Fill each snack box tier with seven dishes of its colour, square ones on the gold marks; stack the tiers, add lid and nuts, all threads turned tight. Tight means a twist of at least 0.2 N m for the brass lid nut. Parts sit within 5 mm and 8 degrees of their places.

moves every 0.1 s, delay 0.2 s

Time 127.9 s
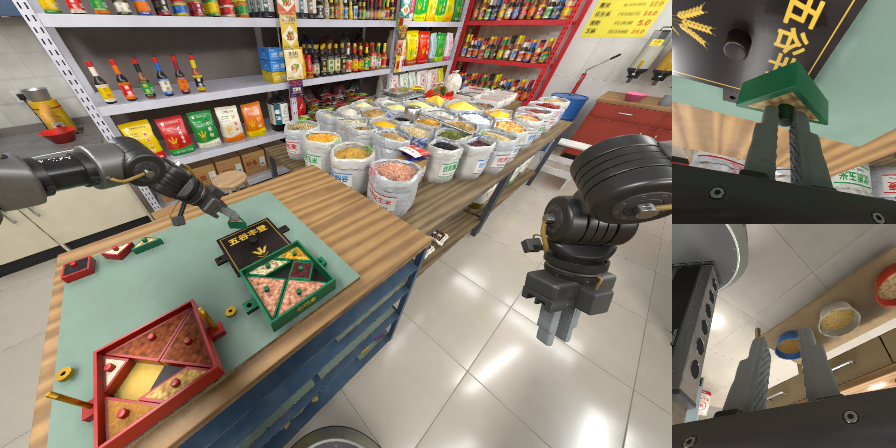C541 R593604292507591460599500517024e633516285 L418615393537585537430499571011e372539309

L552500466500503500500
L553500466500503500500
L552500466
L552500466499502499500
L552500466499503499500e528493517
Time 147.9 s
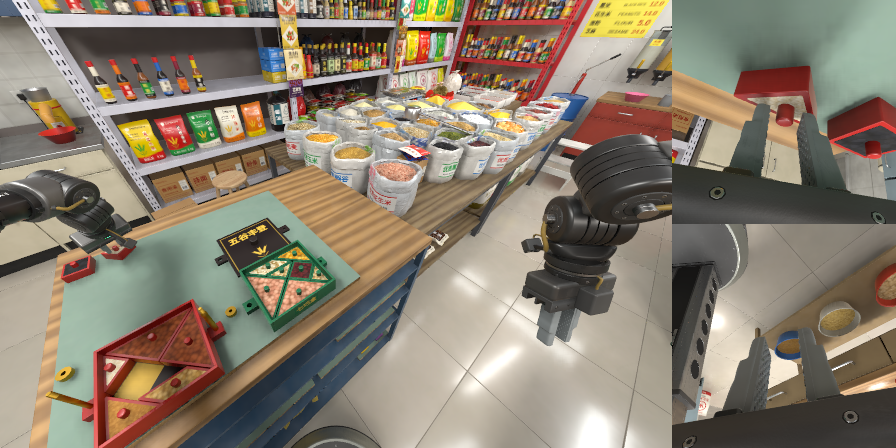C541 R593604292507591460599500517024e633516285 L324631375455585528448500415024e360550299

hold
hold
hold
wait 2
L501494500
L503487499500502500500
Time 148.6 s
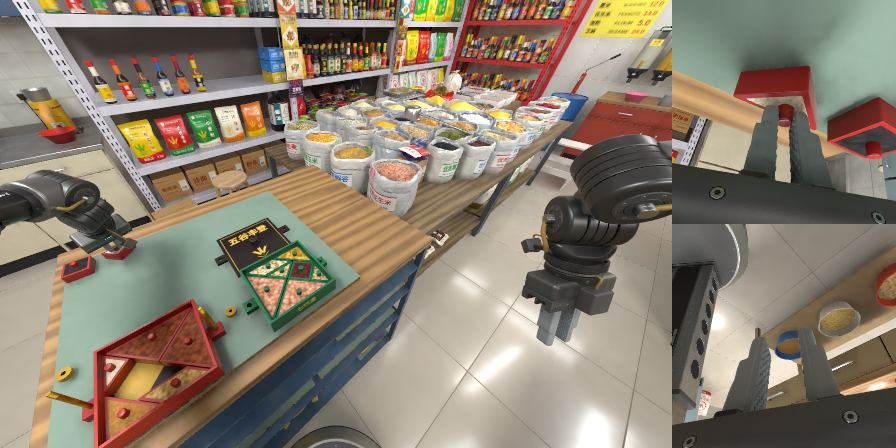C541 R593604292507591460599500517024e633516285 L324631375455585528448500415012e360550299

L510476496500508500500
L520467492500515500500
L532468488500524500500
L541476485500531499500
L546487483500535499500e478496459
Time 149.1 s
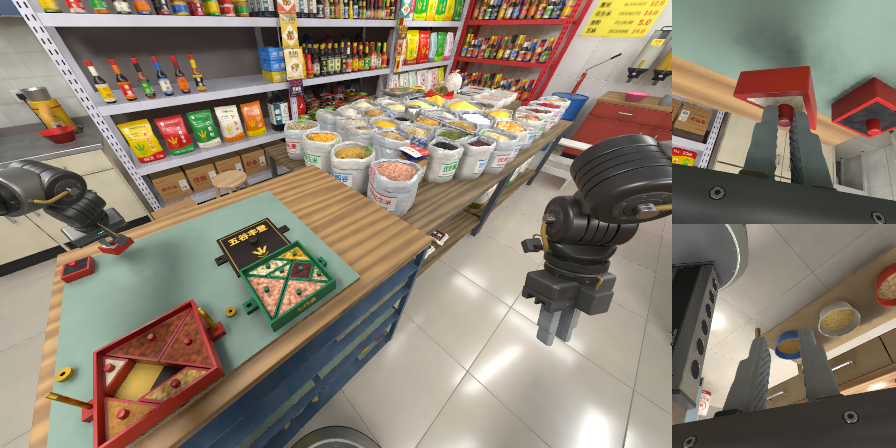C541 R593604292507591460599500517024e633516285 L328622373458585533439500421012e355544292

L548496481499537499500
L549500479499538500500
L548500477500537499500
L547500475500537499500
L546500472500538499500
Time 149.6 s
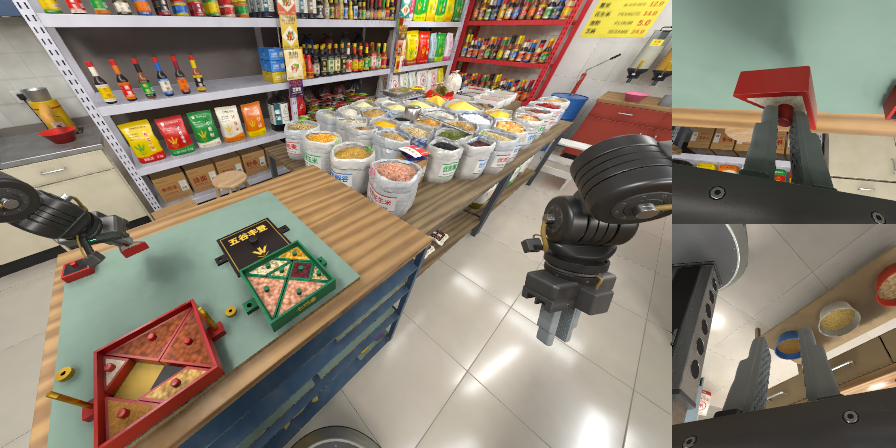C541 R593604292507591460599500517024e633516285 L352615364485585550404499472012e344543272

L543500471500538499500
L541501469500538499500
L539501466499538500500
L538500463499538500500
L536500460499538499500
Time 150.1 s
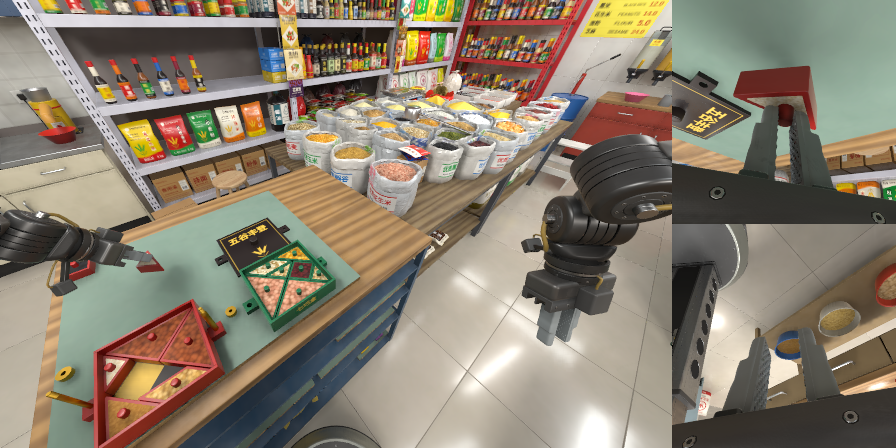C541 R593604292507591460599500517024e633516285 L375615349520585549408500539012e339549258

L533500458499537499500
L530500457500537499500
L528501455499538499500
L526501452499538500500
L524500451499537500500e501493503
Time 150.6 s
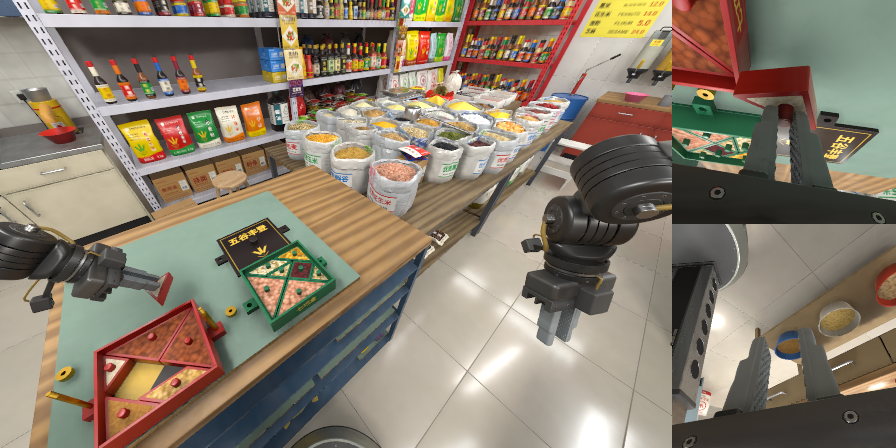C541 R593604292507591460599500517024e633516285 L393615328546585525453499588012e338552253

L522500450499537499500
L520499450499537499500
L517501452499535500500
L514501458499531500500
L510504469499523500500
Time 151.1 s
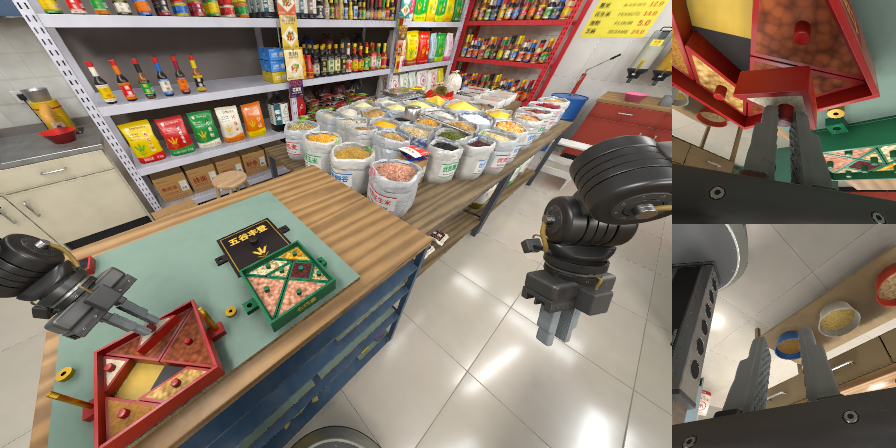C541 R593604292507591460599500517024e633516285 L404616305552585494512499599012e339550255

L506505481499514500500
L503504491499506500500
hold
L500500499
hold
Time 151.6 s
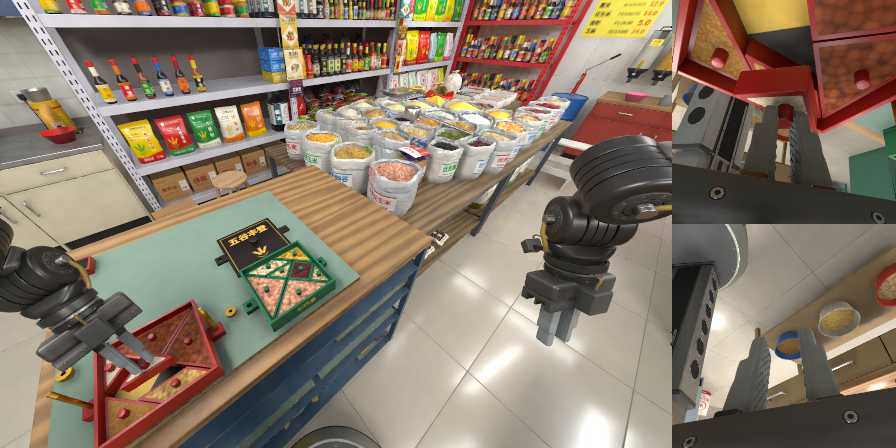C541 R592604292507591460599500517024e633516285 L410617288545585473552500585012e340548259

hold
L500500500
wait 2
L500502500
L501504499
L501507499
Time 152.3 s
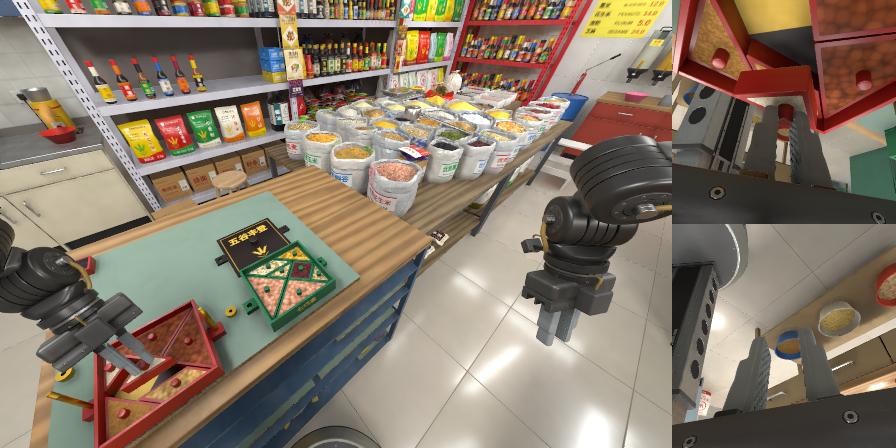C541 R593604292507591460599500517024e633516285 L410618288545585472552500585012e340548259

L500510500
L500511500
L500511500
L500510500
L500511500
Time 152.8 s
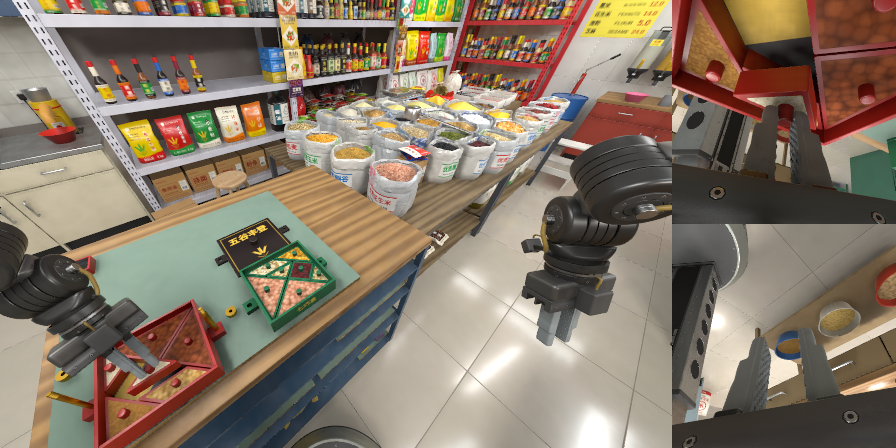C541 R593604292507591460599500517024e633516285 L410622288545585472552500585012e340549260

L500511500500499500500
L500511500
L500509500
L500508500
L501505500
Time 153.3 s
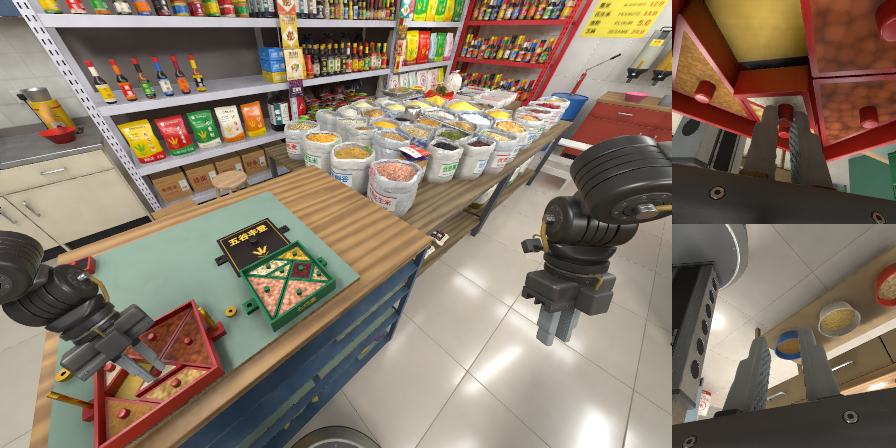C541 R593604292507591460599500517024e633516285 L410628288545585472551501586012e340550261

L501503500
L500501500
hold
hold
L500500500500500500512
hold
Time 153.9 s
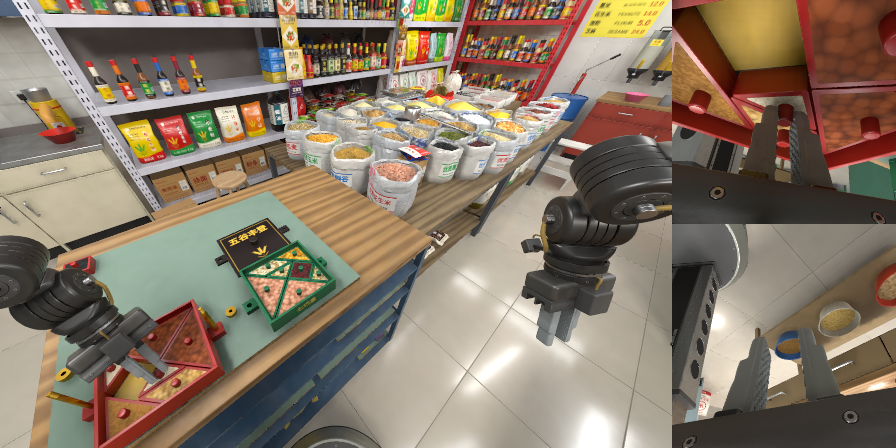C541 R593604292507591460599500517024e633516285 L410630288545585473551500586012e340551262

hold
hold
hold
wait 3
L500494500
L499488500
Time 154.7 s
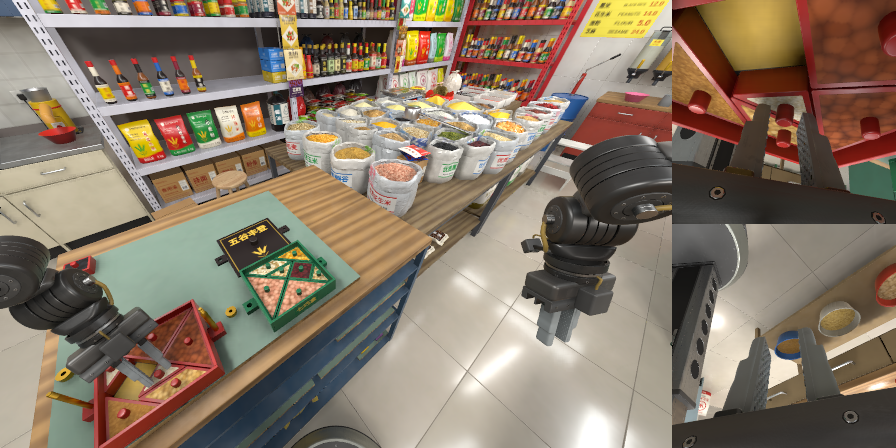C541 R593604292507591460599500517024e633516285 L410630288545585473551500586024e340551262

L498483503500498501500
L495481508500495501500
L488487520501487501500
L481495532501479501500
L473500542500472501500
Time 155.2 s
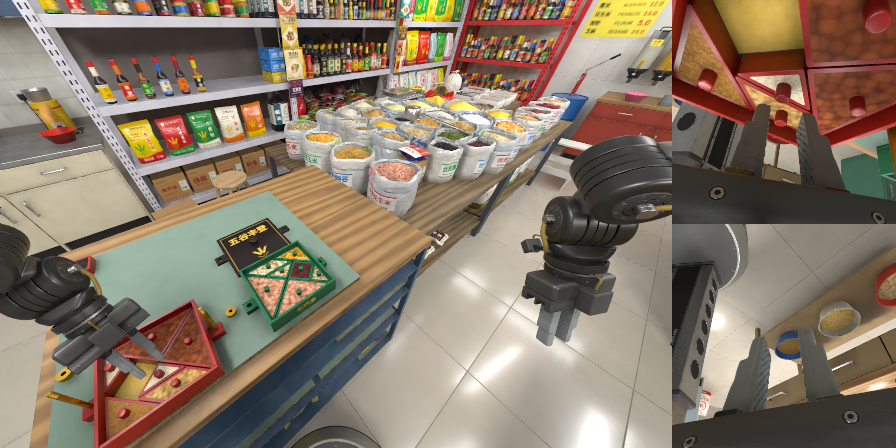C541 R593604292507591460599500517024e633516285 L409624289545585474548501588024e340550260

L467501548500467501500
L463500550500464502500
L461500550500463503500
L460500548501464503500
L457501545500464503500
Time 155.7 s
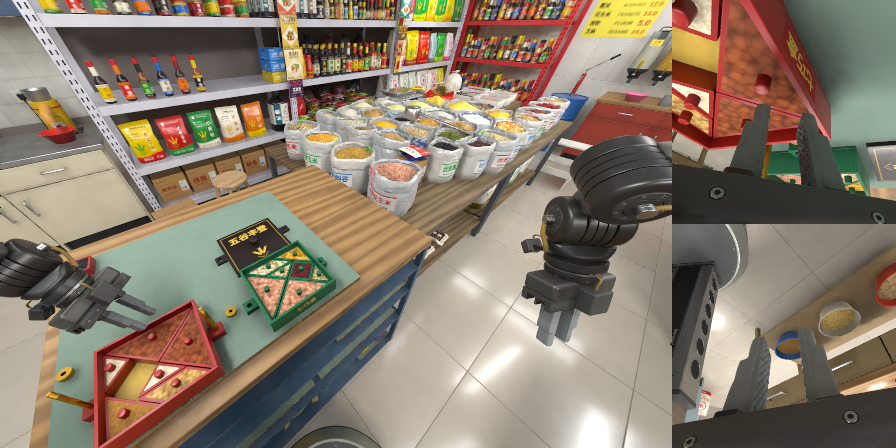C541 R593604292507591460599500517024e633516285 L392622314550587503491501600024e339552254

L454501542500464502500
L453500539500464502500
L450500536499463503500
L449500532499464503500
L447500529499464502500e503494510
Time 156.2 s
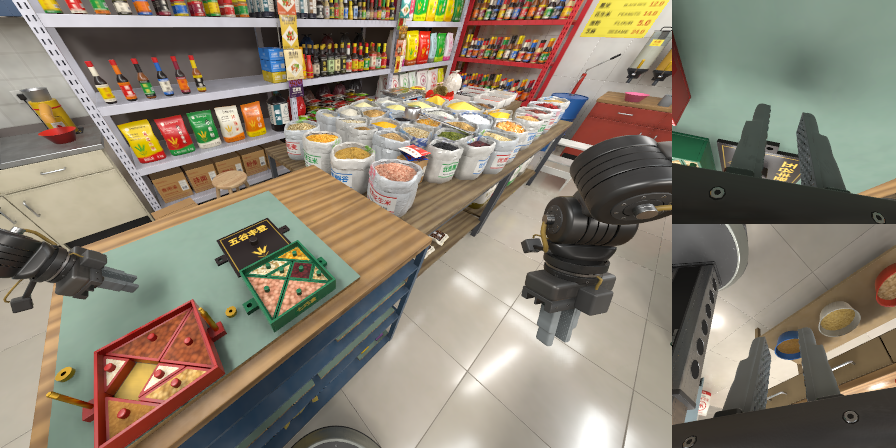C541 R593604292507591460599500517024e633516285 L369623337534589531432501573024e339553254

L444501526498463501500e503492513
L441500523498463502500e504494517
L440501520499463502500e505495518
L440500517499463501500
L439499515499464501500
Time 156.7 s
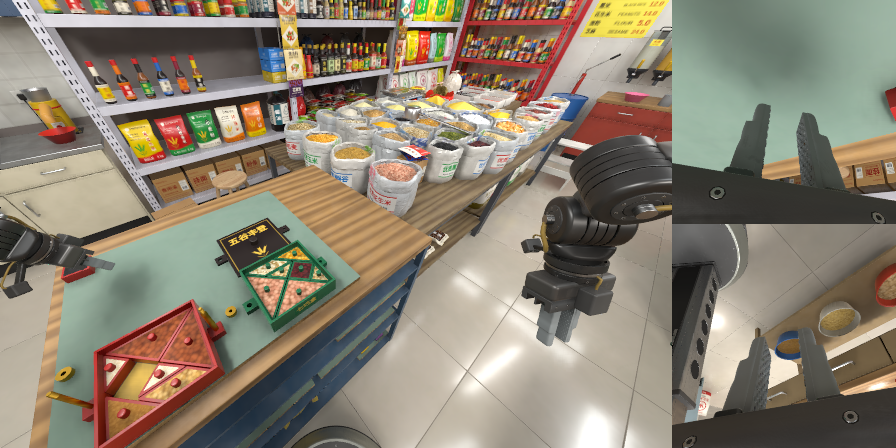C541 R593604292507591460599500517024e633516285 L342623350510590541402501521024e340550261

L443500512499467501500
L449501510499470501500
L463502507499478501500
L477503505500486501500
L490502502
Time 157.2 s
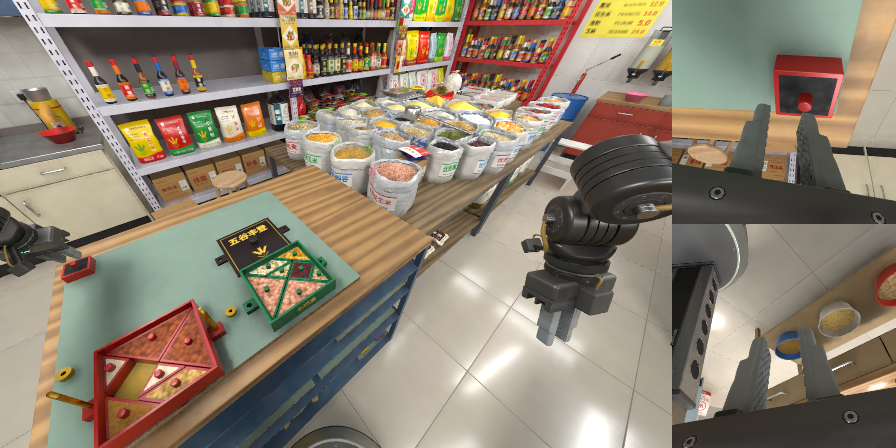C541 R593604292507591460599500517024e633516285 L312623358485591538408501460024e345548275

L497500500500498501500
hold
hold
hold
L500502501
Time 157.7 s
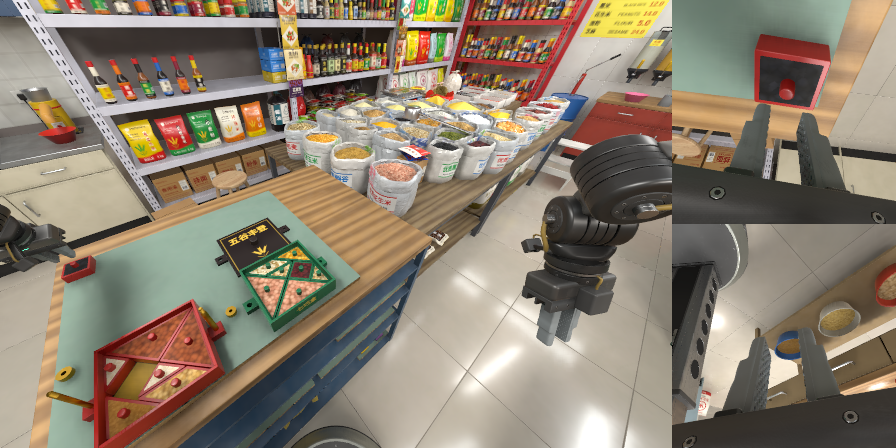C541 R593604292507591460599500517024e633516285 L306624359480591535414500449024e348548281

L500505500
L500509500
L500512500
L500513500
L500513501
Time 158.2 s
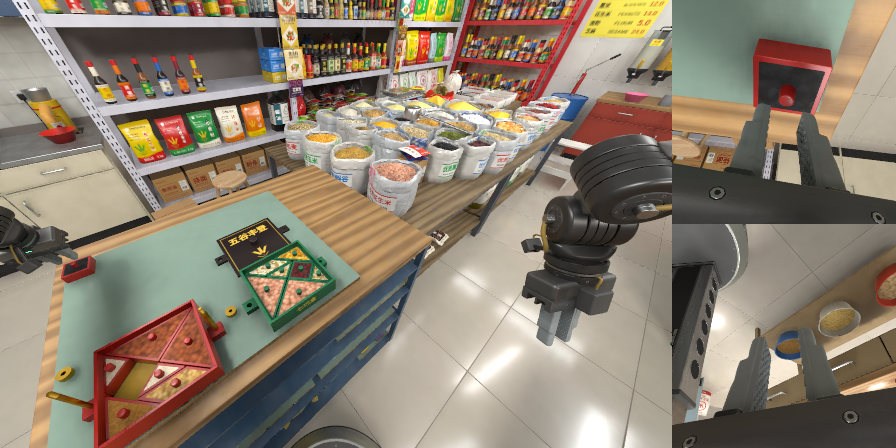C541 R593604292507591460599500517024e633516285 L306626359479591535414500449024e348549281

L500510500
L500506500
hold
hold
L500500500500500500476
